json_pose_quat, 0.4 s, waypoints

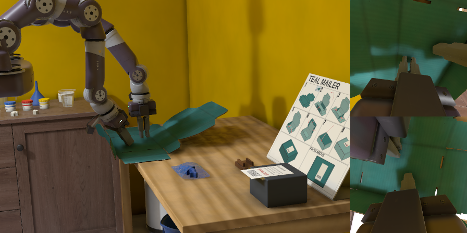R 468 -34 800, 51 20 -84, 36 -93 0, 0. L 535 15 809, 3 -1 -100, -100 1 -3, 11. Base. Camera 132 -2035 1322, 24 95 -21, 97 -25 -4
{"right": {"position": [0.468, -0.034, 0.800], "rotation": [0.053, -0.943, -0.175, -0.278], "gripper": 0.000}, "left": {"position": [0.535, 0.015, 0.809], "rotation": [0.007, -0.705, 0.709, -0.014], "gripper": 0.011}, "base": [0.000, 0.000, 0.000]}

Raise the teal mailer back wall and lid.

{"right": {"position": [0.467, -0.035, 0.791], "rotation": [0.052, -0.945, -0.175, -0.273]}, "left": {"position": [0.544, 0.089, 0.856], "rotation": [-0.036, -0.744, 0.660, -0.101], "gripper": 0.000}}
